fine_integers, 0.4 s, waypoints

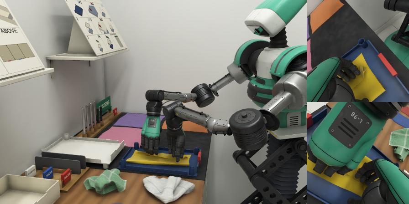R 506 -42 43, -8 -34 -94, 25 90 -35, 45, tips 15 18 124, 21 79 126, 3 77 126, -12 76 122, -28 78 109. L 420 36 31, 6 23 -97, 26 93 24, 54, tips 15 -13 124, 21 -83 126, 4 -82 126, -13 -81 121, -28 -83 109. Base. Camera 582 1177 556, -5 -97 -25, -100 5 0
50572,-4208,4336,-4074,-30278,5446,4543,1499,1754,12414,2120,7874,12570,332,7720,12572,-1247,7637,12173,-2782,7812,10946,41976,3562,3082,4210,30664,3732,5439,1483,-1299,12410,2070,-8293,12568,369,-8183,12558,-1273,-8110,12127,-2762,-8279,10925,0,0,0

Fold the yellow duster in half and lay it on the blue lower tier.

51229,-3262,4912,-4109,-30558,4185,4479,1513,1773,12415,2118,7707,12568,315,7742,12570,-1244,7651,12174,-2769,7750,10943,42030,3630,3201,4264,30881,2770,4291,1535,-1976,12361,2071,-7981,12526,370,-7956,12498,-1271,-7787,12129,-2761,-7956,10926,-15,1,0
